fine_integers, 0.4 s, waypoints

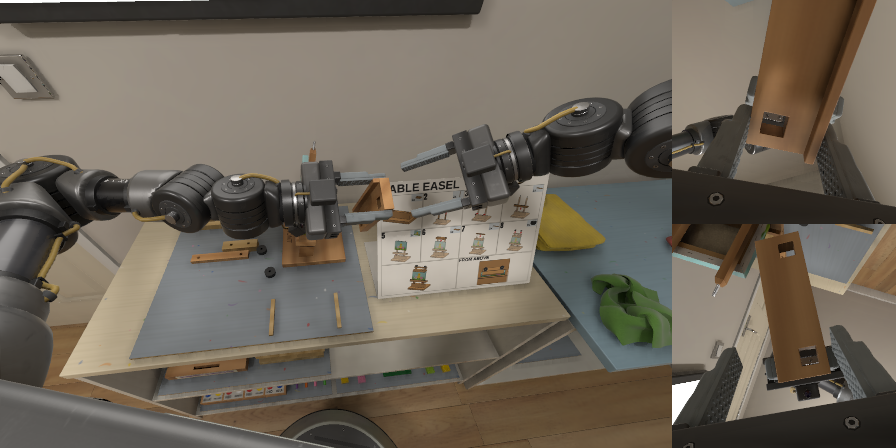R 475 -64 1115, 0 87 -50, -82 -28 -50, 72. L 444 -9 1116, 33 -94 -6, 83 26 49, 50. Camera 129 12 1381, 68 11 -73, 15 -99 0
47482,-6423,111497,-19002,9924,5699,7200,44384,-911,111625,12779,10665,-5512,5018

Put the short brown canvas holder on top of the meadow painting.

47492,-6436,111471,-18990,9936,5705,7200,44885,-1116,112277,12368,10211,-5550,4036
